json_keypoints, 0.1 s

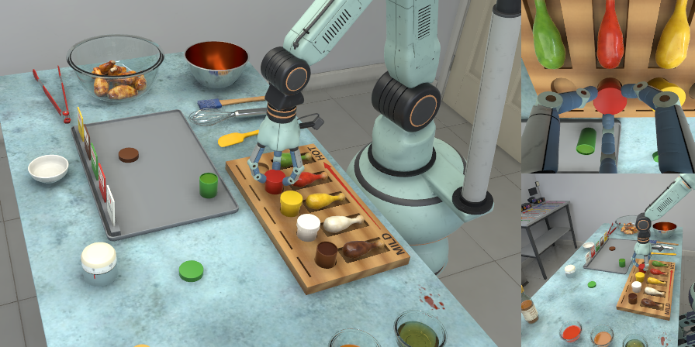R 310 44 58, 0 0 -100, 50 86 0, 38, tips 0 -24 144, 25 14 145, -25 14 145. Base. Camera 822 978 871, -36 -71 -61, -91 41 7
{"arm": {"points": [310.3, 43.9, 178.2, 295.3, 19.0, 58.2, 324.5, 69.2, 58.2], "thumb": [0.0, -24.1, 144.5], "index": [24.8, 13.8, 145.1], "middle": [-24.6, 14.4, 144.9]}, "base": [0.0, 0.0, 0.000]}

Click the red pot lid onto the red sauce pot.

{"arm": {"points": [310.6, 44.2, 188.2, 299.0, 25.5, 68.3, 320.7, 62.7, 68.1], "thumb": [0.0, 6.0, 127.1], "index": [-14.3, -8.5, 117.3], "middle": [13.6, -8.0, 118.0]}, "base": [-0.1, 0.0, 0.000]}
